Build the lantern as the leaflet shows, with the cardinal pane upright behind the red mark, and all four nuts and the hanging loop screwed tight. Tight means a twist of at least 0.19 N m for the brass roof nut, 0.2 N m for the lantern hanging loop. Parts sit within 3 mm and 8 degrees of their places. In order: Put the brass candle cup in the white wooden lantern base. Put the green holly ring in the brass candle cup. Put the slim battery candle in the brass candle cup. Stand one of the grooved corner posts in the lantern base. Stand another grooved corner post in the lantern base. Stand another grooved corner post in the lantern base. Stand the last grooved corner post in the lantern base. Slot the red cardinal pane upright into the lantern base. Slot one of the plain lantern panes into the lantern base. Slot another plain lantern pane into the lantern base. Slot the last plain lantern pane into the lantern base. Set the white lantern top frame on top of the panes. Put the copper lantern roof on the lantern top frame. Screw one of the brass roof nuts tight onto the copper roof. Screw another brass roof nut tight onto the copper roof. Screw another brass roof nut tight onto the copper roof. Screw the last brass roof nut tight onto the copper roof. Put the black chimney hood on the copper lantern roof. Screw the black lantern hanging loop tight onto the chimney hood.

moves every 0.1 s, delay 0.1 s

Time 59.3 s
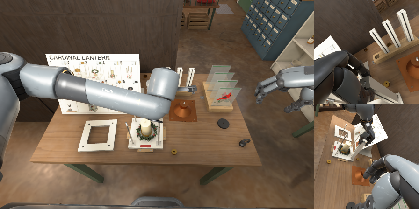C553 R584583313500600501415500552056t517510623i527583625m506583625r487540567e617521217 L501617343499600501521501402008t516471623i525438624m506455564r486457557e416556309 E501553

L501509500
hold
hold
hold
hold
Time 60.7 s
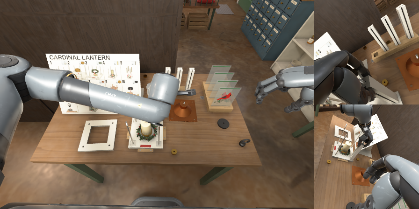C553 R584583313500600501415500552056t517510623i527583625m506583625r487540567e617521217 L501619344499600501520501402008t517471623i525437624m506455564r486457557e416556309 E501553

L501501500500504500500
L501500500500501500500
L501499500500498500500
L501500500500496500500
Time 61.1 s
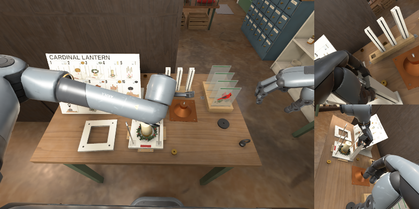C553 R584583313500600501415500552056t517510623i527583625m506583625r487540567e617521217 L501619344499600501516501401008t517471623i525437624m506455564r486457557e416556309 E501553

L500500499500495500500
hold
L501500500
hold
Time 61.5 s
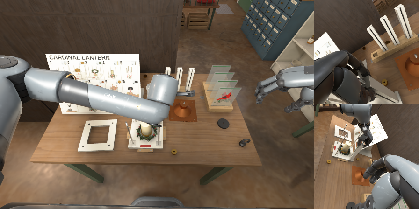C553 R584583313500600501415500552056t517510623i527583625m506583625r487540567e617521217 L501619343499600501521501402008t517471623i525437624m506455564r486457557e417557309 E501553

hold
Lt503486496i499514495
L501499500t501495499i500505499
Lt500501500i500499500
L500499500i500499500
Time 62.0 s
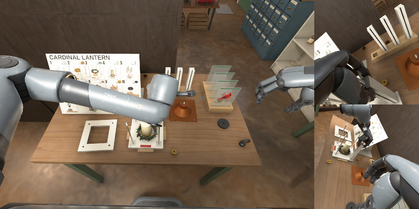C553 R584583313500600501415500552056t517510623i527583625m506583625r487540567e617521217 L501619343499600501521501402010t516472623i525436625m506455564r486457557e417557309 E501553

L500499500t501502500i500498500
L500498500t501502500i500498500
L500495500t501506500i501494500m500500502r500501501
L500491500t500506500i501494500m500501505r500501505
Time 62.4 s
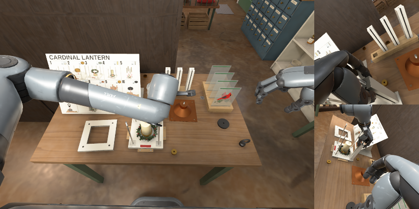C553 R584583313500600501415500552056t517510623i527583625m506583625r487540567e617521217 L501618343499600501521501402013t517474623i525434625m506455564r486457557e417556309 E501553

L500487500m500502507r500503507
L500486500m500501508r500502507
L499491500i500499500r500501505
Lm500500504r500500503
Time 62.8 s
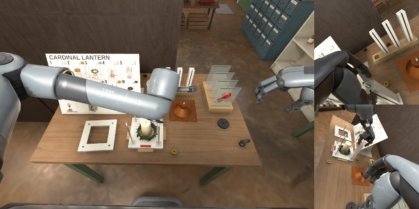C553 R584583313500600501415500552056t517510623i527583625m506583625r487540567e617521217 L501613344499600501521501402020t517479623i526429625m506457572r487460564e416555309 E501553

Lm500500502r500500502
hold
L500498500t500503500i500497500
L500489500t500505500i501495500
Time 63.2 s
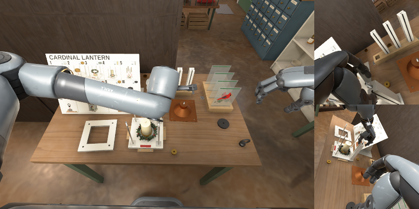C553 R584583313500600501415500552056t517510623i527583625m506583625r487540567e617521217 L501613344499600501521501402021t517480623i526428625m506457575r487460566e416554309 E501553

L501478502
L503470512e503483503
L505470525e507482504
L508482539e512489506
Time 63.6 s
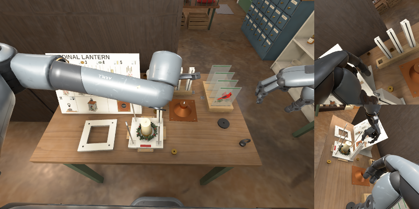C553 R584582313500600501415500552056t517510623i527583625m506583625r487540567e617521217 L502601349498600501521501402028t517484623i526423625m506457575r487460566e417548310 E501553

L511497549500501499500
L511509553
L510512554500500499500
L510514553e527505506
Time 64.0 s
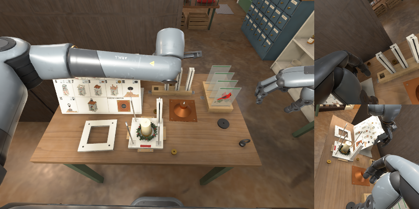C553 R584583313500600501415500552056t517510623i527583625m506583625r487540567e617521217 L507602371499600500520500402028t517484623i526423625m506457575r487460566e426550313 E501553

L510514551501501499500
L510514547
L508514540
L506513529
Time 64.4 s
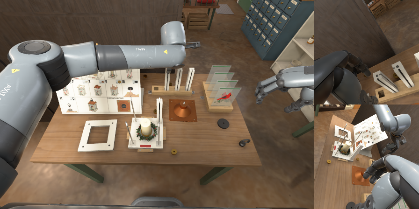C553 R584583313500600501415500552056t517510623i527583625m506583625r487540567e617521217 L511608391500600499520499402028t517484623i526423625m506457575r487460566e440553315 E501553

L503512518
L501508508
L500503501501500499500
hold
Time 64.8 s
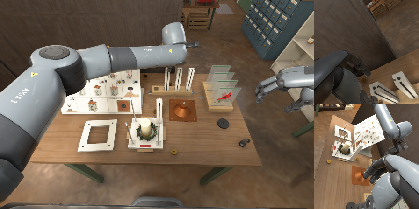C553 R584583313500600501415500552056t517510623i527583625m506583625r487540567e617521217 L512612396501600500520500402028t517484623i526423625m506457575r487460566e444555315 E501553

hold
hold
hold
L500506501t500494500i500505500
L499512501
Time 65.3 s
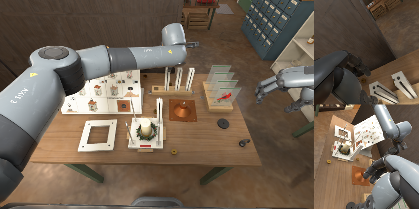C553 R584583313500600501415500552056t517510623i527583625m506583625r487540567e617521217 L512612396501600500520500402028t517484623i526423625m506457575r487460566e444556315 E501553

L499516500i500505500
L500515500t500496500i500505500
L501514500i500505500
L500512500t500497500i500505500e503502500
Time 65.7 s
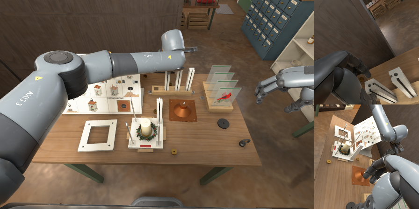C553 R584583313500600501415500552056t517510623i527583625m506583625r487540567e617521217 L512619396501600500520500402017t517478623i526431625m506457575r487460566e446559314 E501553

Lt500497500i500505500
L500501500t500497500i500505500
Lt500497500i500505500
Lt500497500i500505500
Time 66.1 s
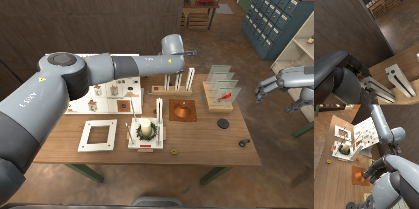C553 R584583313500600501415500552056t517510623i527583625m506583625r487540567e617521217 L512621396501600500520500402012t517475623i525436625m506457575r487460566e446559314 E501553

Lt500496500i500501500
Lt500494499i499506498m500500499
Lt501487497i499513495m500500497r500500497
Lt502482495i498520492
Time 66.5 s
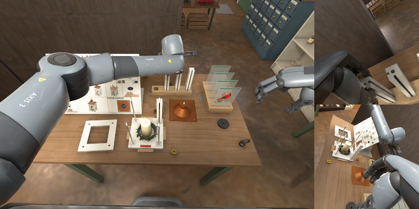C553 R584583313500600501415500552056t517510623i527583625m506583625r487540567e617521217 L512621396501600500520500402009t516473623i525438625m506456574r487460566e446559314 E501553

Lm500500497r500500497
Lt503481495i498519493m500500497r500500497
Lm500500497r500500497
Lt504481494m500500497
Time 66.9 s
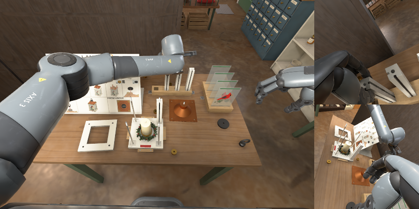C553 R584583313500600501415500552056t517510623i527583625m506583625r487540567e617521217 L512621396501600500520500402008t515472623i525439625m506456570r487460562e446559314 E501553

L500499500t505481494m500500497r500500497
L500495500
L500489500m500500497r500499497
L500482499
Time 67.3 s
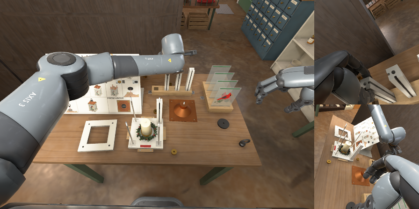C553 R584583313500600501415500552056t517510623i527583625m506583625r487540567e617521217 L512619396501600500520500402008t515472623i525439625m506456567r487460559e445558314 E501553

L499477498
L495472494m500499498r500499499
L490468487
L483463480e470478500
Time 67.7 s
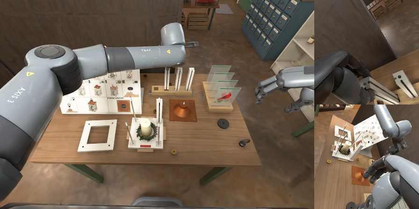C553 R584583313500600501415500552056t517510623i527583625m506583625r487540567e616521217 L509605392501600501520501402008t515472623i525439625m506455564r487458557e439553315 E501553

L478460473499499501500
L476458469
L476458468
L475460468499499500500
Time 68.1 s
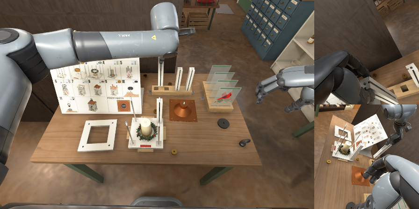C553 R584583313500600501415500552056t517510623i527583625m506583625r487540567e617521217 L500589381500600501520501402008t515472623i525439625m506455564r487458557e424543312 E501553

L474462466
L472466464499499501500e468481484
L470469462
L469473460498499501500t506482495r500499499
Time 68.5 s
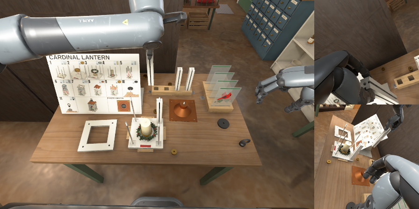C553 R584583313500600501415500552056t517510623i527583625m506583625r487540567e617521217 L488574366500600501522501402008t515472623i525439625m506455564r487458557e409536305 E501553

L468478459
L470483461499498500500
L473487465
L480494474498499501500
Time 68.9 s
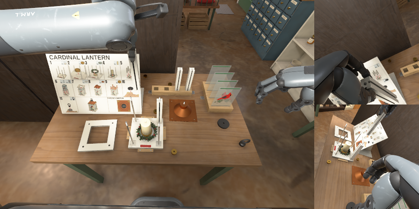C553 R584583313500600501415500552056t517510623i527583625m506583625r487540567e617521217 L474566348500600501524501403009t517472623i525439625m506455564r486457556e395532294 E501553

L487500484e488494486
L494504493
L499504498
L501504500
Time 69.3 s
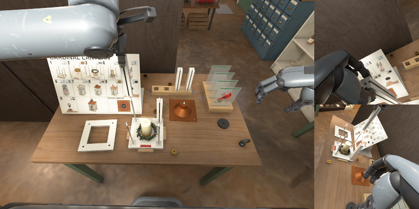C553 R584583313500600501415500552056t517510623i527583625m506583625r487540567e617521217 L472567345500600499524500403009t517472623i525439625m506455564r486457556e392531290 E501553

L500504500
hold
hold
hold
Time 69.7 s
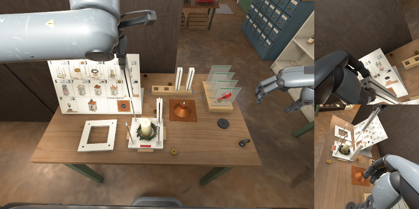C553 R584583313500600501415500552056t517510623i527583625m506583625r487540567e617521217 L472569345499600499524499403009t517472623i525439625m506455564r486457556e392532290 E501553

L500500500501502500500
L500501500501504500500
L499501499501505500500
L499501498502505499500
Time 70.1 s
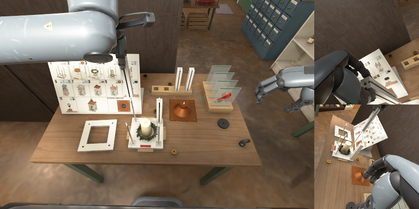C553 R584583313500600501415500552056t517510623i527583625m506583625r487540567e617521217 L472569345499600500519501402009t517472623i525439625m506455564r486457556e390532289 E501553

hold
hold
hold
hold
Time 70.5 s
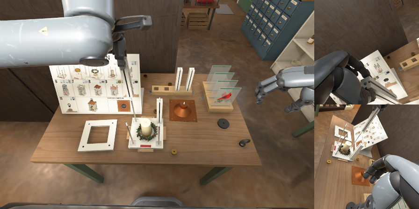C553 R584583313500600501415500552056t517510623i527583625m506583625r487540567e617521217 L472569344500600502517502401009t517472623i525439625m506455564r486457556e390532288 E501553

L500501500
L499503500
L499504500
L499505500
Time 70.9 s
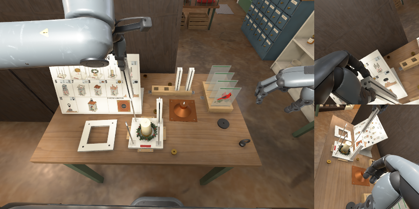C553 R584583313500600501415500552056t517510623i527583625m506583625r487540567e617521217 L472570344500600502517502401009t517472623i525439625m506455564r486457556e389533288 E501553

L500505500
L500504500
L500504500t503481494
L500504499
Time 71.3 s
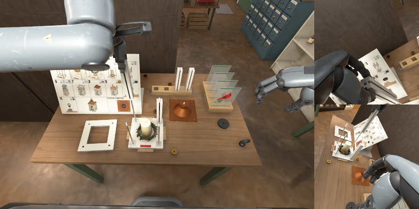C553 R584583313500600501415500552056t517510623i527583625m506583625r487540567e617521217 L472573345500600502517502401009t517472623i525439625m506455564r486457556e389534288 E501553

hold
L500501500
hold
hold
L502502501500499501500
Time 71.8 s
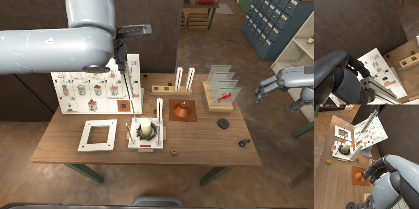C553 R584583313500600501415500552056t517510623i527583625m506583625r487540567e617521217 L472573345500600502517502401008t516472623i525439625m506455564r486457556e389534288 E501553

L504505503
L504508503500499500500
L502511501
L499515500
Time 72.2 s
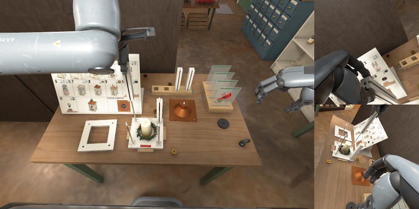C553 R584583313500600501415500552056t517510623i527583625m506583625r487540567e617521217 L473576345499600502518502402008t516472623i525439625m506455564r486457556e390536290 E501553

L498519498
L498526498501500500500
L498533498
L499538498e498514500
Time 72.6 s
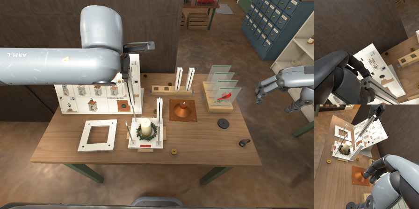C553 R584583313500600501415500552056t517510623i527583625m506583625r487540567e617521217 L472586345499600502518502402008t516472623i525439625m506455564r486457556e390541290 E501553

L499541499e500514501
L500542500
L500542500
L500540499
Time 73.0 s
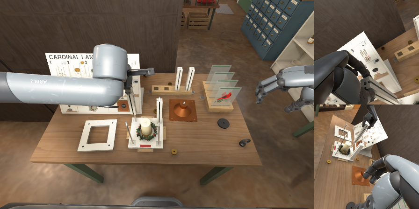C553 R584582313500600501415500552056t517510623i527583625m506583625r487540567e617521217 L472603345499600502518502402008t516472623i525439625m506455564r486457556e390548291 E501553

L500536500
L500527500
L500517500
L500508500
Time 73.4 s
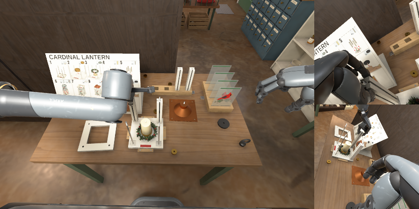C553 R584582313500600501415500552056t517510623i527583625m506583625r487540567e617521217 L472617345499600502518502402008t516472623i525439625m506455564r486457556e391555291 E501553

hold
Lt506482495
hold
hold
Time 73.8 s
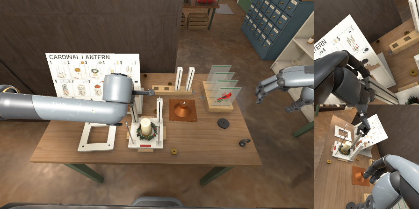C553 R584582313500600501415500552056t517510623i527583625m506583625r487540567e617521217 L472618345499600503518503402008t516472623i525439625m506455564r486457556e391555291 E501553

L500501500500498500500
L500501500500496500500
L500501500499495500500
L500500500500496500500
